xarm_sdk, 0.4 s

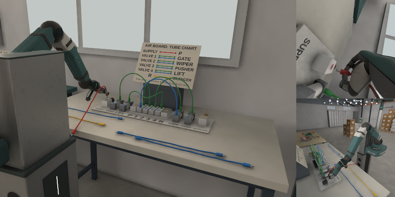R -10 -705 91, -61 -63 -48, 72 -70 0, 1, tips 16 35 106, 18 57 108, 7 45 63. Base. Camera -689 588 502, 28 -91 -29, -95 -31 4
arm.set_servo_cartesian([-9.9, -705.3, 91.4, 179.6, 61.2, 45.5])
arm.set_gripper_position(9)
arm.move_thumb(15.8, 34.9, 106.0)
arm.move_index(18.5, 56.8, 107.6)
arm.move_middle(6.5, 44.9, 62.6)
base.move(0.0, 0.0, 0.0)

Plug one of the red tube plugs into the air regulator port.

arm.set_servo_cartesian([-7.9, -705.8, 89.8, 179.4, 61.0, 45.3])
arm.set_gripper_position(0)
arm.move_thumb(15.7, 43.3, 101.5)
arm.move_index(20.5, 47.3, 102.1)
arm.move_middle(6.5, 45.9, 61.6)
